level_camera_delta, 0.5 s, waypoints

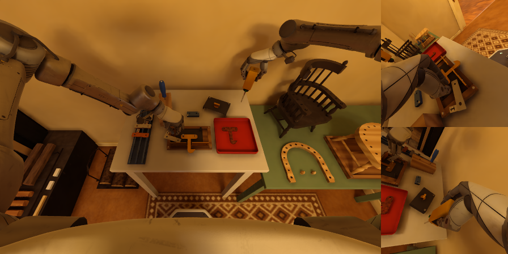R 290 458 608, 2 100 4, -90 0 43, 36, tips 14 23 134, 24 75 136, 7 75 136, -11 75 131. L -74 610 391, 1 100 0, -99 1 17, 0, tips 16 -37 134, 18 -58 136, 7 -47 80, -11 -44 71. Base. Head 0 55. Camera 681, 0 82 57, 100 0 0

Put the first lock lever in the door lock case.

R500499500500500500485t502539486i498477492m499488496r500494498 L500500500500500500532t495527502i498462502m500501500r500500500 B500500500
